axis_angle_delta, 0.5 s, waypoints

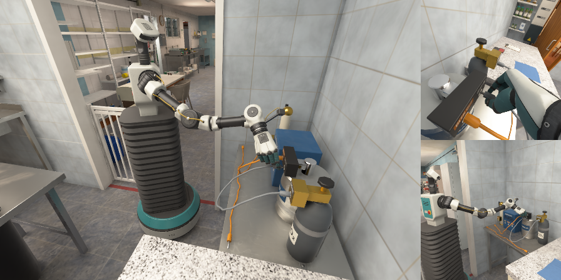R 485 -760 269, 36 -26 -90, -35 -93 13, 3, tips 13 34 124, 16 60 125, 6 45 63, -10 43 56, -22 42 50. Base. Camera 102 -1275 711, 19 85 -49, 97 -23 -1

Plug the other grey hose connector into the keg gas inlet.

position: -0.1 -0.1 -0.1; rotation: -0.16 -0.62 0.77 0.5; gripper: 0.5; thumb: 0.0 -0.2 0.0; index: 0.0 0.2 0.0; middle: 0.0 0.0 0.0; ring: 0.0 -0.1 0.0; little: 0.1 -0.1 0.1
base: 0.0 0.0 0.0
